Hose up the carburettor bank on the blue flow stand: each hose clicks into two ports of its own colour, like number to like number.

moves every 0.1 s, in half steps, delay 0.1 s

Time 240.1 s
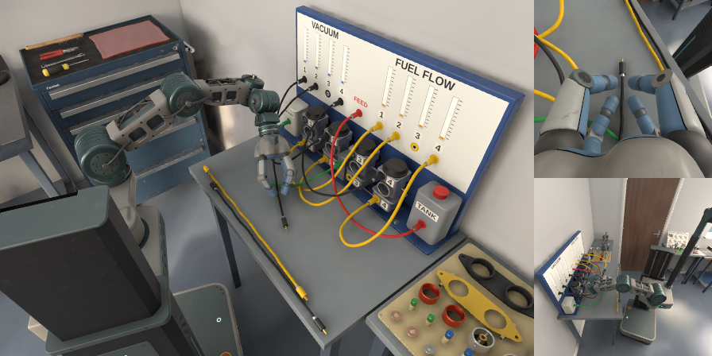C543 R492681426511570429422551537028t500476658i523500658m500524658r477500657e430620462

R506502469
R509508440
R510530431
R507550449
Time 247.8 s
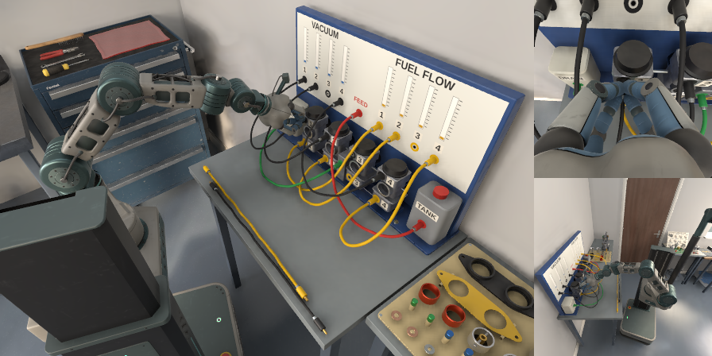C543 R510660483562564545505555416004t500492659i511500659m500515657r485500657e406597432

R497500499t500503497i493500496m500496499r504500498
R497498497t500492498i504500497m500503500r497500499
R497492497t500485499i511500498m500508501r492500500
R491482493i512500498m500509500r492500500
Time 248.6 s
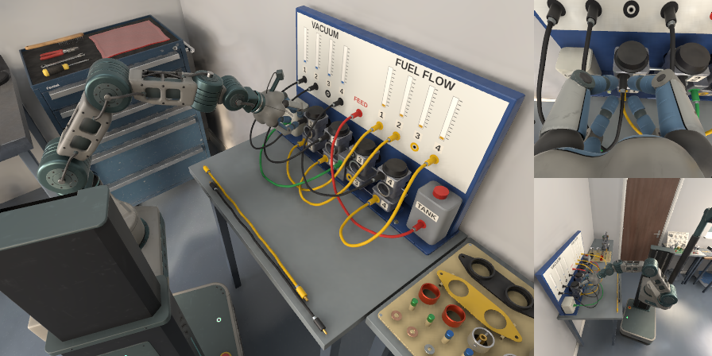C543 R504654479563565542500555416028t500477658i523500657m500524657r476500657e396589430

R468492425501542532500
R489500403501546532500
R503502390501544528500
R513500382500542526500
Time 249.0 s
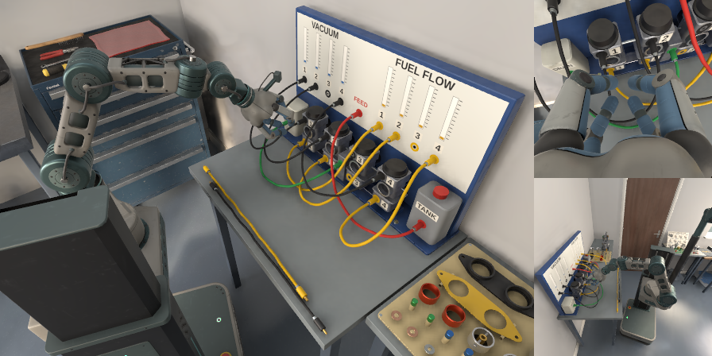C543 R499652461558578524464551422028t500477658i523500657m500524657r476500657e393585428

R514500379499540524500
R515500381499540522500
R515500383499542518500
R517498382498542516500
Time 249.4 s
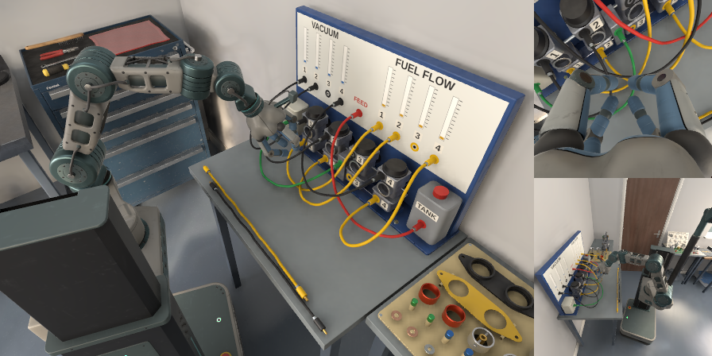C543 R502652439550586510438544435028t500477658i523500657m500524657r476500657e398584427

R515500383495542515500
R515500383495542513500
R516500385494542511500
R515500383493544509500
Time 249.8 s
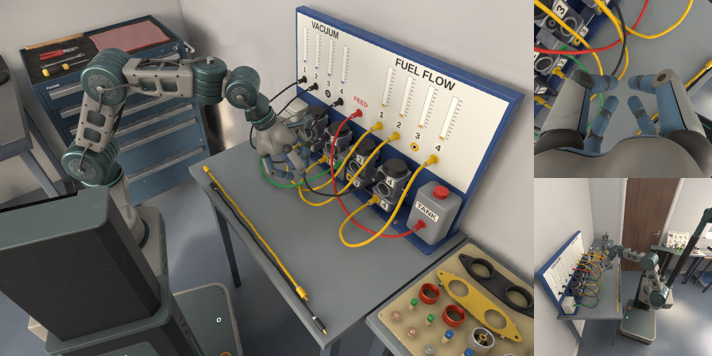C543 R505652414542591494417535456028t500477658i523500657m500524657r476500657e407585425

R512506384491544508500
R501520389486544502500
R489540396480544493500
R469564417475540487500
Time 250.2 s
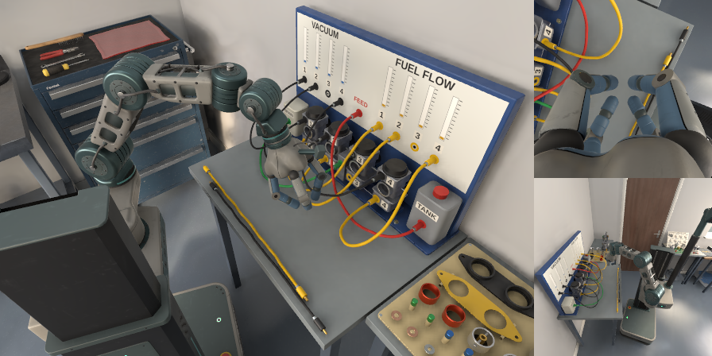C543 R508655385532591473405529487028t500477658i523500657m500524657r476500657e419589423

R455584441470534480500
R446592460468528477500
R447590472470522476500
R457574481476516480500
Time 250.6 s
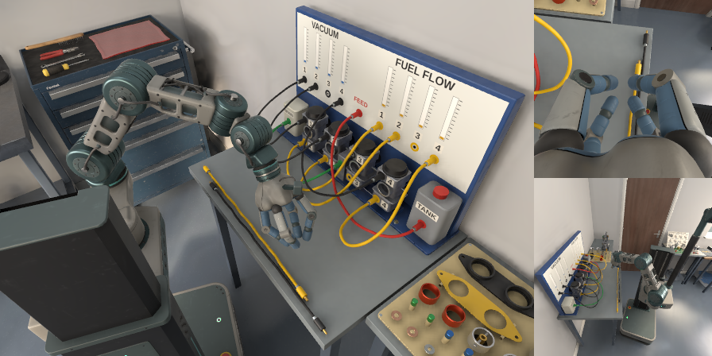C543 R500670373534581452408540502028t500477658i523500657m500524657r476500657e415592423

R469554489483510485500
R482530494
R493510499497500497500
hold
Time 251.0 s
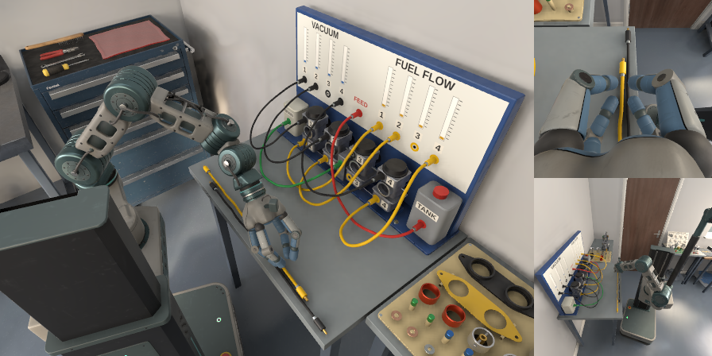C543 R494681369538570439414550504028t500477658i523500657m500524657r476500657e414595423

hold
R516502480500492500500
R530502459501482502500e515492474
R540502442501474502500e521488463
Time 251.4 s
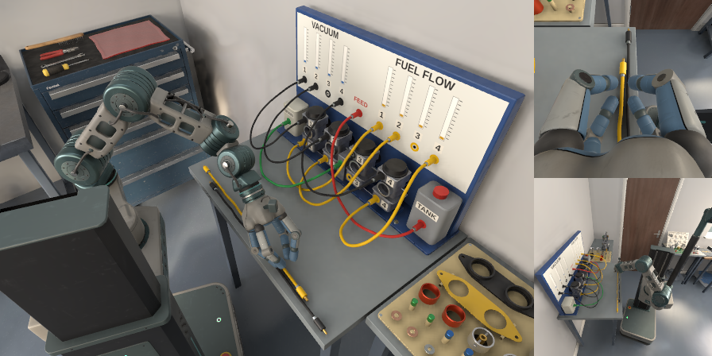C543 R495681368540569440414551502028t500477658i523500657m500524657r476500657e414596423

R542504441502472499500e526488459
R531514454501478497500e526494465
R519526472499486498500e525500476
R509534490e527506486
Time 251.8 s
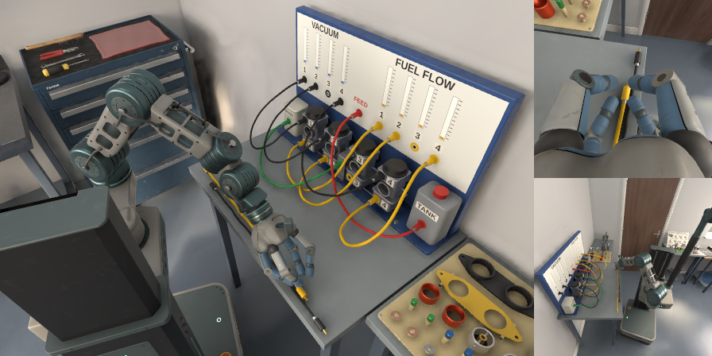C543 R503683357549570448414550487028t500477658i523500657m500524657r476500657e420594415

R504534498e527506493
R509520505e522502500
R515508511e519498505
R519502514e514504507
